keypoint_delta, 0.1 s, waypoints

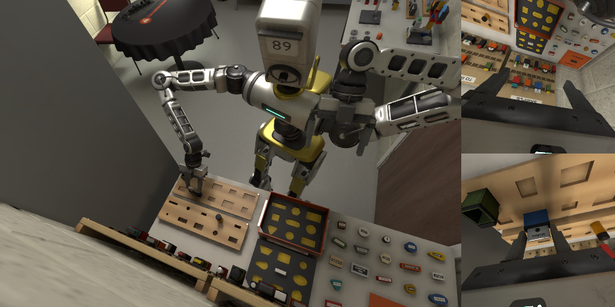R -283 896 404, -18 87 -46, 93 0 -37, 48. L 193 502 318, -15 85 -51, 96 0 -29, 110. Base. Camera 969, -11 84 53, 99 13 0

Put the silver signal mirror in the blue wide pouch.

R501508502483501505516501492 L500499498500501501501501503 B500500500
